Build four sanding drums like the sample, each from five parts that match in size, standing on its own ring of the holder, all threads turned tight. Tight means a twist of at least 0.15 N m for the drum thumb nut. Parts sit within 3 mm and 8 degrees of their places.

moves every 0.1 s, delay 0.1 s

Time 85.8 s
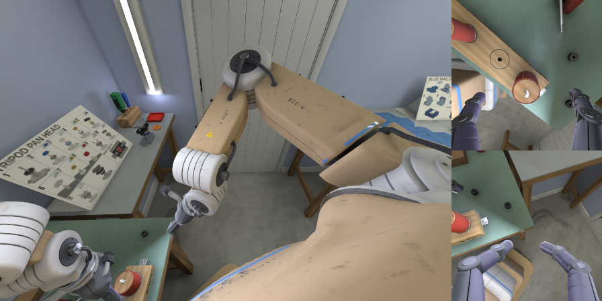C543 R462621300453586518537501593042t500470645i500529646e511528327 L429629261500600500429500570126t500572647i500428647e391530238

L452499502500496500500t500493499i500510499
L443500501500495501500t500494500i500511500
L440501500500495501500t500495500i500511500
L440501500501495500500t500494500i500512500e485500475
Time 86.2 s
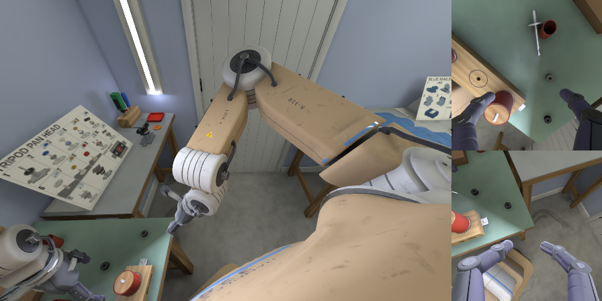C543 R462621300453586518537501593042t500470645i500529646e511528327 L409629263500600500425500566098t500559646i500444647e382530227

L440502499501495500500t500493500i500512496e489500480
L441503498500495501500t500492500i500512492e492504486
L439504496500495501500t500492500i500513485e492512487
L441506492500495501500t500492498i500506492e494518491
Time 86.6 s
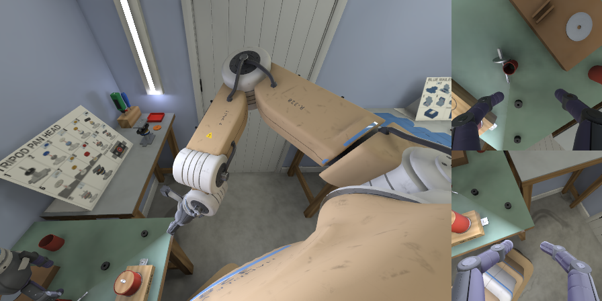C543 R462621300453586518537501593042t500470645i500529646e511528328 L382631263501600500420501560075t500551646i500459643e376531218

L443509489500494501500t500492494i500503493e495518495
L448511489500495502500t500492491i500502496e500518503
L457513491500496502500t500491488i500502496e504521508
L473516494t500496494e504521511
